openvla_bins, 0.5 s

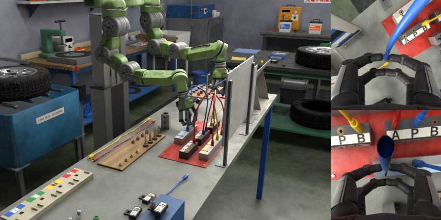R 131 78 1805, 23 95 19, -51 28 -81, 9, tips 18 -13 130, 18 13 130, -18 5 129, -18 -5 128. L 314 -86 1925, 8 98 19, -88 15 -44, 9, tips 18 13 131, 18 -12 131, -18 -5 129, -18 5 129. Base. Camera 720, 1 -94 -34

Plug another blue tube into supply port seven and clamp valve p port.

127 127 128 143 120 152 0 128 130 125 128 124 124 128 125 124 128 131 124 128 128 128 128 128 128 0 128 128 128 128 128 128 128 128 128 128 128 128 128 128 128
